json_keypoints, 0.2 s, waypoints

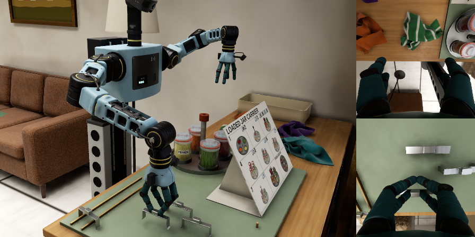R 516 -475 74, 0 0 -100, 100 0 0, 0, tips 19 -4 131, 19 9 130, -19 16 131, -19 -18 131. L 363 324 310, 0 0 -100, 0 -100 0, 112, tips 19 66 131, 19 -66 131, -19 -66 131, -19 66 131. Base. Camera 973 -1160 611, -48 82 -31, 86 52 3
{"right": {"points": [515.4, -475.2, 193.9, 505.9, -475.0, 73.9, 525.9, -475.0, 74.0], "thumb": [18.5, -4.2, 130.6], "index": [18.6, 8.9, 130.3], "middle": [-18.6, 16.4, 131.1], "ring": [-18.6, -18.4, 130.8]}, "left": {"points": [363.6, 323.8, 429.7, 363.4, 257.9, 309.7, 363.4, 389.6, 309.6], "thumb": [18.6, 66.1, 131.0], "index": [18.6, -66.1, 131.0], "middle": [-18.6, -66.1, 131.0], "ring": [-18.6, 66.1, 131.0]}, "base": [0.0, 0.0, 0.000]}

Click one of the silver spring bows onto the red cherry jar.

{"right": {"points": [515.4, -475.5, 187.9, 505.9, -474.9, 67.9, 525.9, -475.1, 68.0], "thumb": [18.5, -2.3, 129.8], "index": [18.6, 5.5, 128.8], "middle": [-18.6, 12.0, 129.3], "ring": [-18.6, -14.2, 129.1]}, "left": {"points": [363.8, 324.8, 429.7, 363.5, 258.8, 309.7, 363.5, 390.5, 309.6]}, "base": [0.0, -0.1, 0.000]}
